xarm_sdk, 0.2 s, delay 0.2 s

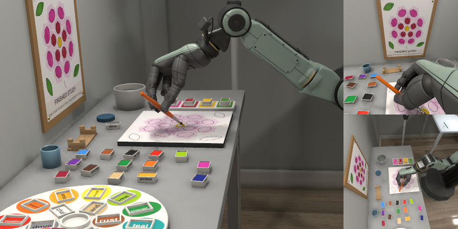R 688 238 89, 19 52 -83, 93 -36 -1, 5, tips 20 43 149, 30 67 150, 8 68 150, -14 52 68. Camera 356 1390 425, 25 -93 -29, -97 -24 -5
arm.set_servo_cartesian([687.6, 238.4, 89.0, -179.4, -33.9, 68.6])
arm.set_gripper_position(39)
arm.move_thumb(20.1, 43.1, 148.9)
arm.move_index(30.5, 67.2, 150.0)
arm.move_middle(8.3, 67.9, 149.7)
arm.move_ring(-13.5, 51.6, 67.7)

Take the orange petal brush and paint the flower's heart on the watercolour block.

arm.set_servo_cartesian([695.7, 249.0, 89.2, -179.3, -33.9, 68.6])
arm.set_gripper_position(0)
arm.move_thumb(23.9, 62.0, 142.8)
arm.move_index(28.5, 56.0, 145.9)
arm.move_middle(7.7, 60.6, 146.6)
